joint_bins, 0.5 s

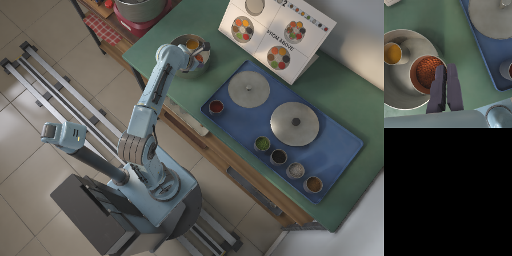R joints 10 -2 36 98 -44 67 -152, 487 136 133, 58 -14 -80, -20 -98 3, 3. Torso joints 186. Base. Camera 54 -316 1166, 20 27 -94, 69 -73 -6

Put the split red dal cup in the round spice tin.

89 171 149 90 84 148 142 0 128 128 128 128
